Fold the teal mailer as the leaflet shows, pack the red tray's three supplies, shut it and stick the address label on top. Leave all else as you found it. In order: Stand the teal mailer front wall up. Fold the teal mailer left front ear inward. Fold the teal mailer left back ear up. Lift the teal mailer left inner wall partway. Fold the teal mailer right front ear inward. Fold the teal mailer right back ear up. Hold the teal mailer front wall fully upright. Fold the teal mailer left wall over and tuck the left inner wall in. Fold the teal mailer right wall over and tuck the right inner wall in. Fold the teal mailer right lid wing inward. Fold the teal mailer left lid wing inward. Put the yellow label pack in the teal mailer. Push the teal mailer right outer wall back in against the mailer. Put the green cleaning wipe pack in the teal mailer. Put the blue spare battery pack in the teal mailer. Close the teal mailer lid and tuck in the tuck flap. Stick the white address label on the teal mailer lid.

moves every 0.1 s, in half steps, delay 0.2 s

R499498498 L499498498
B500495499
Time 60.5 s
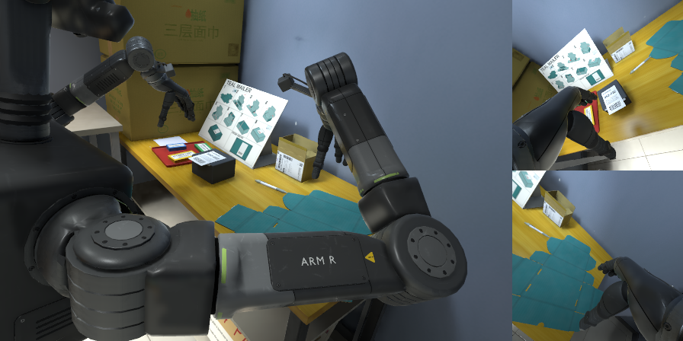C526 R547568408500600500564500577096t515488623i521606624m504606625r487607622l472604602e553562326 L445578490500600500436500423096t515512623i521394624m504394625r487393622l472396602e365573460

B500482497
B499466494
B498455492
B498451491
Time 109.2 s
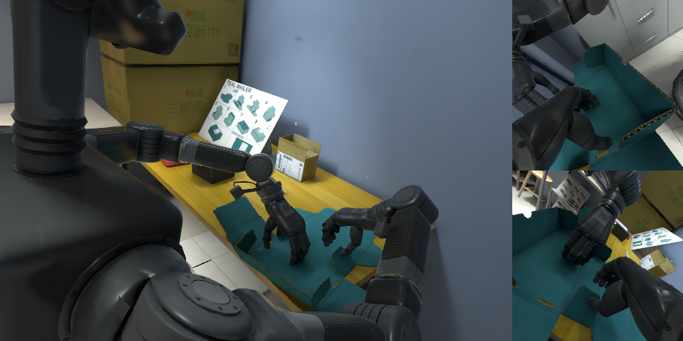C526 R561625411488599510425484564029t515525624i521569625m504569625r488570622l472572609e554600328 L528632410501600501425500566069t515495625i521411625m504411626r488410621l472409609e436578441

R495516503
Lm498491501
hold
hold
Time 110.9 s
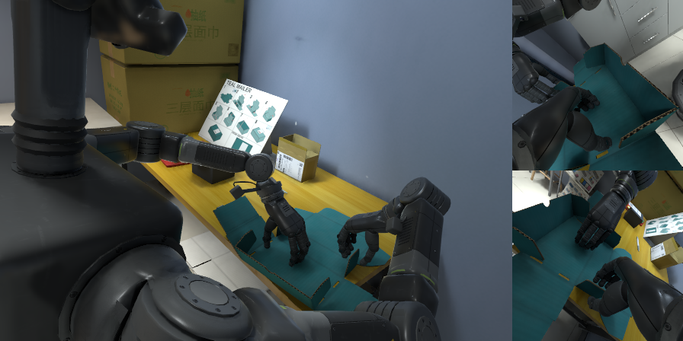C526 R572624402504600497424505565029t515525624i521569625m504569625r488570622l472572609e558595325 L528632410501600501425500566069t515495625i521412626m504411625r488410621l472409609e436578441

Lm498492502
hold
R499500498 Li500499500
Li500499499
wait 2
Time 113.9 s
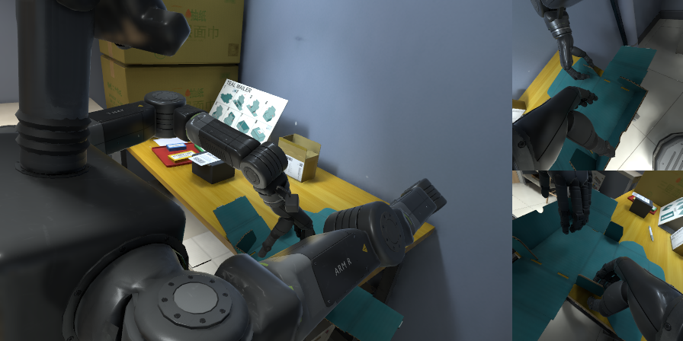C526 R574630405490596473423509563029t515525624i521569625m504569625r488570622l472572609e548571350 L528615390484598490410482461096t515510624i521397625m504397625r488396622l472398604e450557436

L499498479500464504500
L497510483500472504500
L497530488499484503500e518510487
L497546495
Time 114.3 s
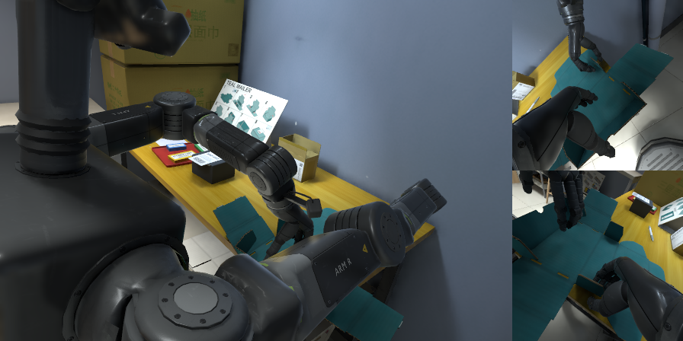C526 R574630405490596473423509563029t515525624i521569625m504569625r488570622l472572609e548571350 L528614385484598486424478439096t515510624i521397625m504397625r488396622l472398604e457555431

L499556498
L497554499500500500500
L497532499
hold
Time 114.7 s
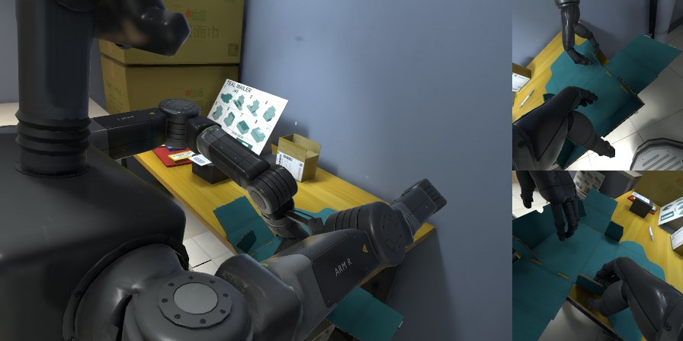C526 R574630405490596473423509563029t515525624i521569625m504569625r488570622l472572609e548571350 L528624384483597485427477436096t515510624i521397625m504397625r488396622l472398604e459559429

hold
hold
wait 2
L499512503t500494500i500505500m500504500r500504500l500503501
L499526503t500489500i500511500m500510500r500509500l500507503
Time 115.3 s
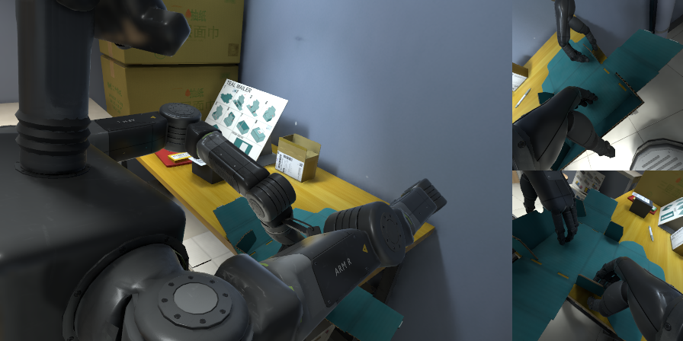C526 R574630405490596473423509563029t515525624i521569625m504569625r488570622l472572609e548571350 L528627384483597485427477436096t515510624i521397625m504397625r488396622l472398604e460562429

L500526504t500486500i500513500m500513500r500512500l500511505
L499520503t500500501i500512500m500513501r500512500l500512503
L498518501499502503500i500512500m500514501r500512500l500506501
L497518499i500506500m500513501r500506500l500504500
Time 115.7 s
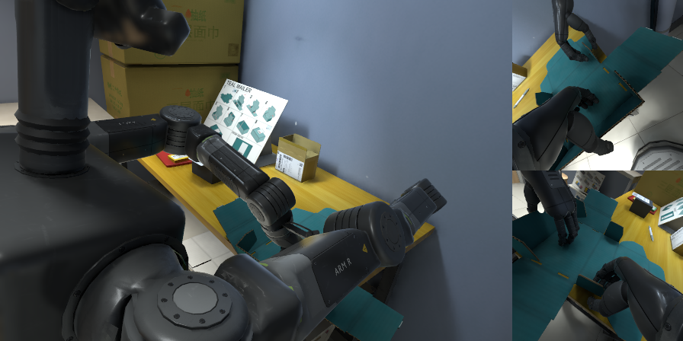C526 R574629405490596473423509563029t515525624i521569625m504569625r488570622l472572609e548571350 L529630385485598485427479436080t515500624i521408625m504403624r488405622l473408608e460564429

L496516498i500506500r500505500l500502500
L496516500t500501500r500504500
L497516499t500495501i500503501m500499500r500505500l500503500
L498516501t501489502i500505501m500499500
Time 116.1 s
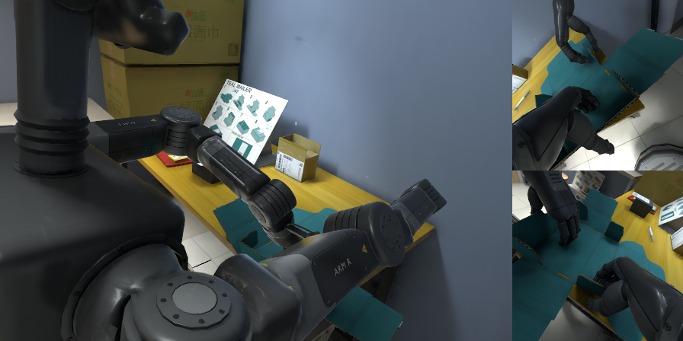C526 R574630405490596473423509563029t515525624i521569625m504569625r488570622l472572609e548571350 L530630386486598487426480436074t515505625i521415625m504418625r488415622l473416610e460564429

L497516499t501484502i500506500m500501500
L497516499i500505500m500501500
L497516499t500490500i500506500m500502500r500503500l500502500
L497516499t500494499m500502500l500503500
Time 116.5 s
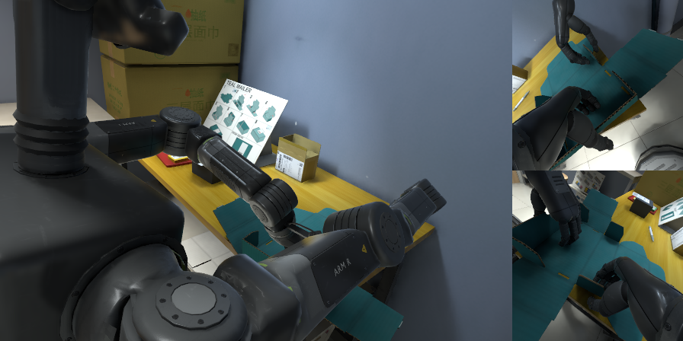C526 R574630405490596473423509563029t515525624i521569625m504569625r488570622l472572609e548571350 L531630387486598486426480436062t515497626i521420625m504419625r488420622l473419610e460564429

L497516499t500502499i500502501m500500501r500504500l500503500
L496516500t500502499i500503500m500501500r499505500l500504500
L494516499t500498499i500504500m500503500r499506500l500506500
L494516499t500495499i500504500m500503500r500505500
